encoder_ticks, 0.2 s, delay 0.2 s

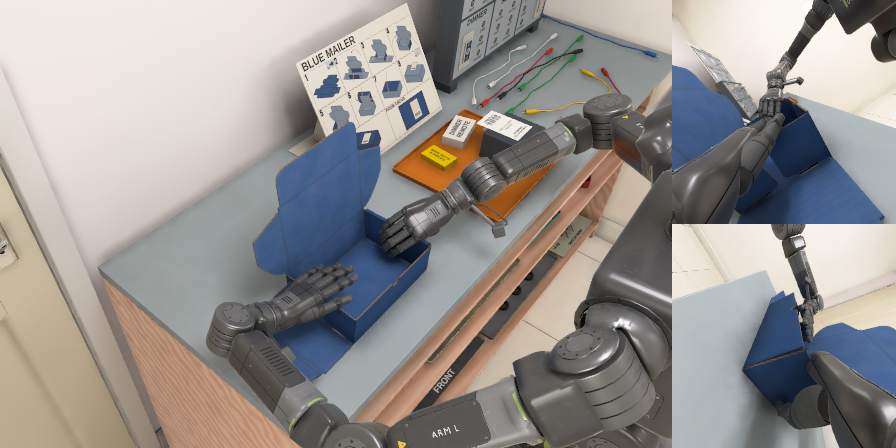R joints 74 48 -92 111 53 -21 -13, 484 -47 22, 52 20 -83, 6 96 27, 18, tips 12 42 124, 21 75 125, 4 76 125, -13 72 122, -28 76 109. L joints 51 38 -39 64 117 -90 -81, 486 199 16, -15 -46 -88, 5 88 -47, 30, tips 55 -104 74, 27 -143 97, 4 -154 102, -18 -145 97, -40 -123 85. Torso joints 251. Base. Camera 28 738 952, 45 -56 -69, -78 -63 0
2885,2591,1005,3316,2647,1813,1895,18,12,42,124,21,75,125,4,76,125,-13,72,122,-28,76,109,2627,2482,1610,2777,3381,1019,1124,30,55,-104,74,27,-143,97,4,-154,102,-18,-145,97,-40,-123,85,251,0,0,2048

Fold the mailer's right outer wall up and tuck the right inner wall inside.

2851,2584,1013,3307,2582,1808,1909,3,15,47,122,21,74,125,4,75,125,-13,72,122,-27,75,109,2640,2493,1604,2784,3382,1014,1136,29,54,-104,74,27,-143,97,4,-154,102,-18,-145,97,-40,-123,85,250,0,0,2048
